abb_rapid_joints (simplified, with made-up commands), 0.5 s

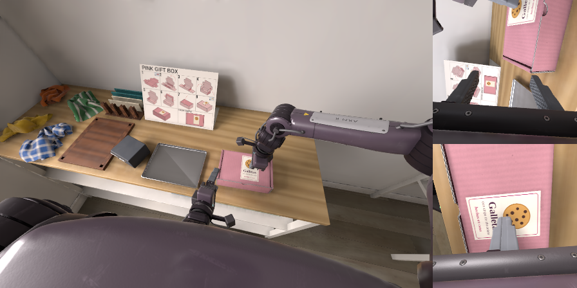R joints 88 27 -110 96 -64 -2 66, 456 -71 954, 0 10 -99, 100 3 0, 0. L joints -23 30 -67 129 66 -16 -95, 338 64 1008, 91 -10 -40, -40 -2 -91, 78. Torso joints 854. Base. Head 12 55. Camera 125 14 1554, 56 12 -82, 21 -98 0
T_ROB_R: MoveAbsJ [87.7,27.0,-109.6,95.8,-64.1,-1.8,66.2], v10, fine, tool0;
T_ROB_R: g_MoveTo 0.0;
T_ROB_L: MoveAbsJ [-22.8,29.6,-66.9,129.4,66.2,-15.9,-94.7], v10, fine, tool0;
T_ROB_L: g_MoveTo 77.9;
Set_torso [854.2];
Set_base [0.0,0.0,0.0];
Set_head [12.0,54.9];

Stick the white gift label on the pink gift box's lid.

T_ROB_R: MoveAbsJ [87.0,26.8,-109.9,95.4,-63.5,-2.3,65.9], v20, fine, tool0;
T_ROB_L: MoveAbsJ [-23.1,40.0,-64.7,138.0,64.8,-23.6,-90.8], v100, fine, tool0;
T_ROB_L: g_MoveTo 79.6;
